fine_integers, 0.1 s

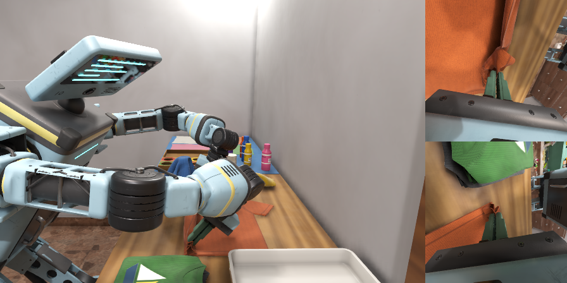R 497 -137 37, -64 0 -77, -77 0 64, 3. L 511 123 63, -40 0 -91, -91 6 40, 4. Base. Camera 518 -820 455, 3 98 -22, 100 -3 2
49695,-13680,3670,18150,-18169,-6619,279,51090,12279,6254,19222,-20515,-4082,420,0,0,0

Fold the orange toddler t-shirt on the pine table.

49686,-13672,3679,18149,-18166,-6615,468,49464,12584,6885,20054,-20596,-3583,607,-1,15,1
